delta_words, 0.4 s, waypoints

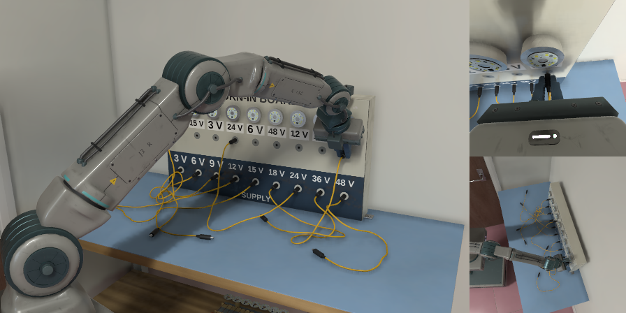R 275 351 1174, 30 76 58, 88 1 -47, 11. Base. Camera 545, -1 29 96, 100 2 0

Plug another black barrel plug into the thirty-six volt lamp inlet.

R right 1 away 2 tipaway 0 close 11 B500500500
